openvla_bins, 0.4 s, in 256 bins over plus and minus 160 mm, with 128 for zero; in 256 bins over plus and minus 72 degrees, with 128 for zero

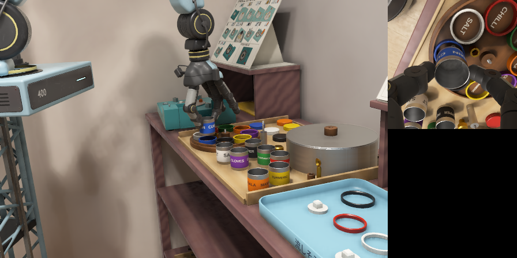R 38 -32 1267, 12 95 30, 69 -30 66, 40, tips 0 -34 176, 30 108 170, 0 30 177, -30 106 171. Camera 402, -7 -96 -26

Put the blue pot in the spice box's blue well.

129 143 132 128 128 129 42 128 128 128 128 128 128 128 128 128 128 128 128
